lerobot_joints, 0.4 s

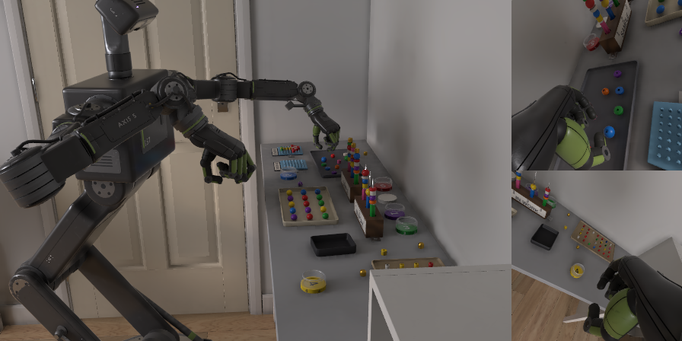R joints 82 80 -58 132 81 -81 43, 390 -284 239, 0 1 -100, 99 16 0, 13, tips 17 27 106, 18 67 107, 7 44 74, -10 40 66, -21 39 60. L joints 49 73 -50 55 114 -64 -64, 474 574 44, 1 0 -100, -83 55 0, 12, tips 18 -28 106, 17 -66 108, 7 -44 74, -10 -40 66, -22 -39 59. Torso joints 374. Base. Camera 729 -1329 660, -24 91 -34, 97 25 -4
{"right_j1.pos": 82.1, "right_j2.pos": 80.4, "right_j3.pos": -57.6, "right_j4.pos": 132.0, "right_j5.pos": 80.8, "right_j6.pos": -81.3, "right_j7.pos": 42.6, "right_grip.pos": 13, "right_thumb_x.pos": 17.2, "right_thumb_y.pos": 27.2, "right_thumb_z.pos": 106.5, "right_index_x.pos": 17.5, "right_index_y.pos": 66.6, "right_index_z.pos": 107.5, "right_middle_x.pos": 6.6, "right_middle_y.pos": 43.7, "right_middle_z.pos": 74.0, "right_ring_x.pos": -9.6, "right_ring_y.pos": 40.0, "right_ring_z.pos": 65.9, "right_little_x.pos": -21.4, "right_little_y.pos": 38.5, "right_little_z.pos": 59.9, "left_j1.pos": 49.5, "left_j2.pos": 73.1, "left_j3.pos": -50.2, "left_j4.pos": 55.4, "left_j5.pos": 113.6, "left_j6.pos": -64.4, "left_j7.pos": -64.2, "left_grip.pos": 13, "left_thumb_x.pos": 17.6, "left_thumb_y.pos": -28.0, "left_thumb_z.pos": 106.1, "left_index_x.pos": 17.4, "left_index_y.pos": -66.3, "left_index_z.pos": 107.9, "left_middle_x.pos": 6.6, "left_middle_y.pos": -43.8, "left_middle_z.pos": 74.2, "left_ring_x.pos": -9.9, "left_ring_y.pos": -40.3, "left_ring_z.pos": 66.2, "left_little_x.pos": -21.6, "left_little_y.pos": -39.4, "left_little_z.pos": 59.3, "t1.pos": 373.9, "forward.pos": 0.0, "left.pos": 0.0, "turn_left.pos": 0.0}

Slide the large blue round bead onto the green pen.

{"right_j1.pos": 82.1, "right_j2.pos": 80.4, "right_j3.pos": -57.6, "right_j4.pos": 132.0, "right_j5.pos": 80.7, "right_j6.pos": -81.3, "right_j7.pos": 42.6, "right_grip.pos": 14, "right_thumb_x.pos": 17.1, "right_thumb_y.pos": 26.6, "right_thumb_z.pos": 106.4, "right_index_x.pos": 17.5, "right_index_y.pos": 66.6, "right_index_z.pos": 107.4, "right_middle_x.pos": 6.6, "right_middle_y.pos": 43.8, "right_middle_z.pos": 73.6, "right_ring_x.pos": -9.6, "right_ring_y.pos": 40.6, "right_ring_z.pos": 65.4, "right_little_x.pos": -21.3, "right_little_y.pos": 38.6, "right_little_z.pos": 59.9, "left_j1.pos": 45.7, "left_j2.pos": 71.1, "left_j3.pos": -49.8, "left_j4.pos": 52.7, "left_j5.pos": 115.2, "left_j6.pos": -61.8, "left_j7.pos": -67.7, "left_grip.pos": 12, "left_thumb_x.pos": 17.6, "left_thumb_y.pos": -28.5, "left_thumb_z.pos": 106.0, "left_index_x.pos": 17.4, "left_index_y.pos": -66.3, "left_index_z.pos": 107.9, "left_middle_x.pos": 6.6, "left_middle_y.pos": -43.8, "left_middle_z.pos": 74.3, "left_ring_x.pos": -9.9, "left_ring_y.pos": -40.5, "left_ring_z.pos": 65.5, "left_little_x.pos": -21.4, "left_little_y.pos": -39.4, "left_little_z.pos": 59.4, "t1.pos": 373.9, "forward.pos": 0.1, "left.pos": -0.1, "turn_left.pos": 0.0}
